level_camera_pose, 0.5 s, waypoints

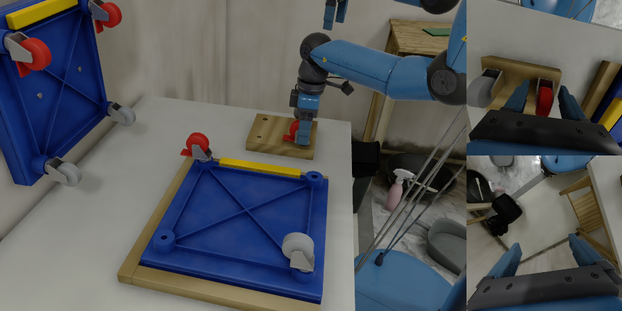R 339 354 1286, 0 100 0, -56 0 -83, 94. L 195 520 855, 0 100 0, -22 0 -98, 58. Base. Camera 580, 1 57 82, 100 -2 0
R585589571500600500444500417094 L549630464500600500478500402058 B500500500

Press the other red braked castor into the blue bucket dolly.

L549632464499600500478500402018
